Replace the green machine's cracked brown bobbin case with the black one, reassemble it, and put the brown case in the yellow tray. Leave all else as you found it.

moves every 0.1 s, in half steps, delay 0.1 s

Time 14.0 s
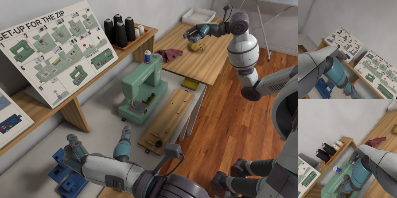C545 R543605460415542468477525594029t524524633i525592635m509555593e657675440 L463598307468532589595509531119t521513652i530370654m506370654e570678250

B500535500
B500533501
B500530501
B500525500
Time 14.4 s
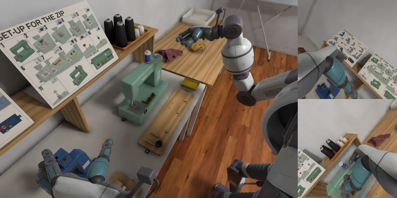C545 R533605451415542468477525594029t524524633i525592635m509555593e647675431 L453598298467532589595509531119t521513652i530370654m506370654e560678241

B500521500
B500516500
B500511500
B500506500
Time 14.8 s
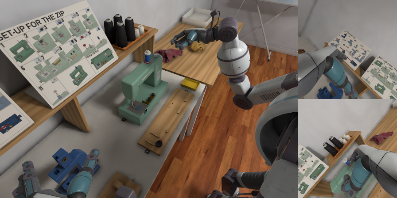C545 R528605446415542468477525594029t524524633i525592635m509555593e642675426 L449598293468532589595509531119t521513652i530370654m506370654e555678236

hold
hold
hold
R498516492504496500500
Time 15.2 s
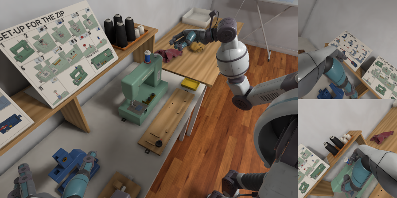C545 R528605446415542468477525594029t524524633i525592635m509555593e641675426 L448598293467532589595509531119t521513652i530370654m506370654e555678235

R493536480510492498500
R487562464518486497500
R487576456524482497500
R484588450526478497500
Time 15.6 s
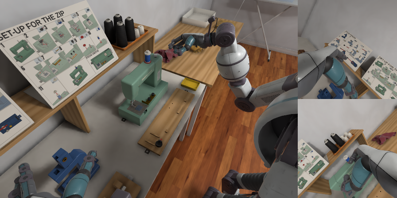C545 R526614441418546466471517594029t524524633i525592635m509555593e650679421 L448598293467532589595509531119t521513652i530370654m506370654e555678235

R484590450526478495500
R484592450526478495500e569514478
R484592450526478497500e565510482
R484592450526478497500e559506482
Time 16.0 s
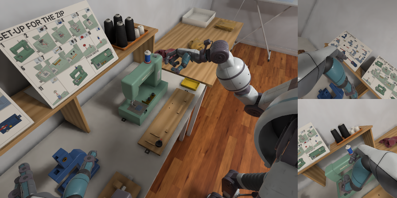C545 R523633431425556464457501590029t524524633i525592635m509555593e663682417 L448598293467532589595509531119t521513652i530370654m506370654e555678235

R482590451526478497500e551504482
R482588451526478497500e544502487
R484592448526478495500e540502491
R484594448526478495500e534502493
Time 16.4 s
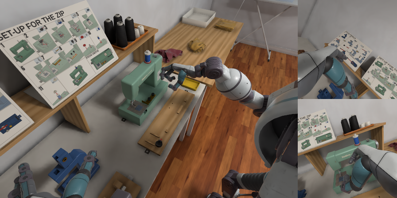C545 R520652420433564464443486581029t524524633i525592635m509555593e672683414 L448598293467532589595509531119t521513652i530370654m506370654e555678235

R482590451526478497500e526498495
R477590455524480497500e516500497
R469586463522482497500
R453576481516486497500
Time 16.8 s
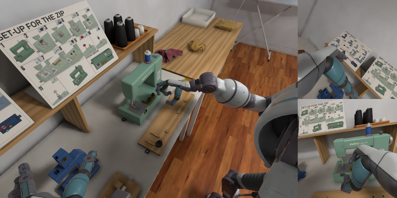C545 R516671411440573467432474569029t524524633i525592635m509555593e675683413 L448598293467532589595509531119t521513652i530370654m506370654e555678235

R440566500510490498500
R430554516
R431544526
R441532526
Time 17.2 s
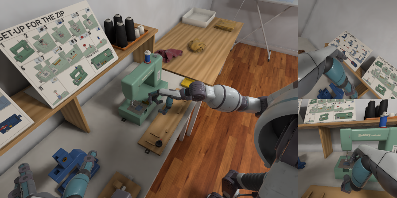C545 R504684411443576468427471562029t524524633i525592635m509555593e665684414 L448598293467532589595509532119t521513652i530370654m506370654e555678235

R457522521
R476510511
R492502504
hold
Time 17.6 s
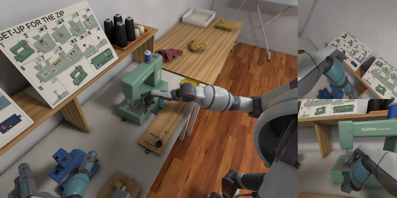C545 R496688415443575468427471562029t524524633i525592635m509555593e660683415 L448598293467532589595509531119t521513652i530370654m506370654e555678235

hold
R488504504
R474510507
R462518509
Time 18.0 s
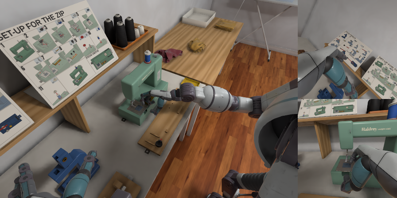C545 R495688415442575468428471563029t524524633i525592635m509555593e658683414 L448598293467532589595509531119t521513652i530370654m506370654e555678235

R462520507
R472522503
R486518496e490498500
R496512496e498498502
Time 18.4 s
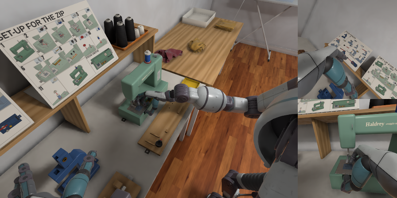C545 R488693416443575468427471563029t524524633i525592635m509555593e653683414 L448598293467532589595509532119t521513652i530370654m506370654e555678235

Re500500502
R500506500
Ri500500501
hold
